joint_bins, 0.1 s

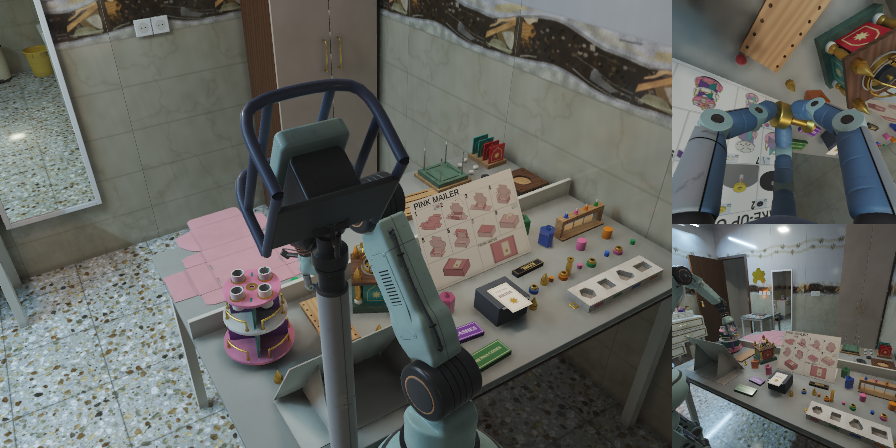R joints -24 26 99 -27 55 109, 485 127 231, 11 -32 -94, 35 -87 34, 16, tips 0 -16 146, 14 8 146, -14 7 146. Torso joints 308. Base. Camera -751 340 1271, 81 -16 -56, -22 -97 -4

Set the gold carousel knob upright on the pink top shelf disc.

127 127 128 126 129 125 2 128 128 128 128 128 128 128 128 128 128 128 128 128
